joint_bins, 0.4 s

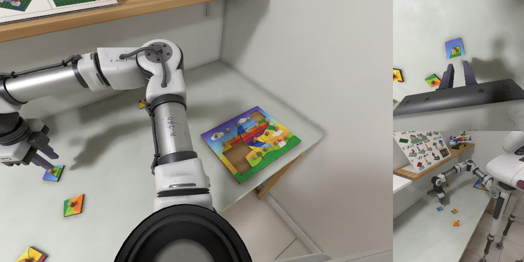R joints 6 107 -90 106 107 -86 15, 564 357 69, 0 -1 -100, 100 -10 0, 23. Torso joints 481. Base. Camera 245 -13 507, 62 -11 -77, -18 -98 0

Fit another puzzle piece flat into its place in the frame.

114 124 120 118 123 132 131 53 128 128 128 128
